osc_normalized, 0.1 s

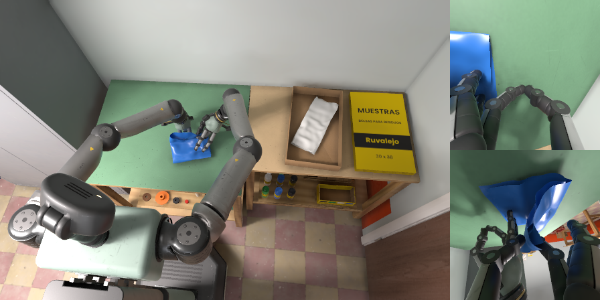R 607 -134 900, -22 68 -70, -97 -21 10, 0, tips 0 -8 146, 23 77 145, 0 9 149, -23 87 141. L 690 -44 842, 33 8 -94, 91 22 34, 0, tips 0 7 144, 23 -78 145, 0 -5 147, -23 -78 145. Base. Camera -48 -402 2150, 42 10 -90, 10 -99 -6

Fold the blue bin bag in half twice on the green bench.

[0.022, 0.006, -0.035, 0.005, 0.027, 0.003, 1.00, 0.000, 0.000, 0.000, 0.000, 0.000, 0.000, 0.000, 0.000, 0.000, 0.000, 0.000, 0.000, 0.000, 0.000, 0.000, 0.000, 0.000, 0.000, 1.00, 0.000, 0.000, 0.000, 0.000, 0.000, 0.000, 0.000, 0.000, 0.000, 0.000, 0.000, 0.000, 0.000, 0.000, 0.000]
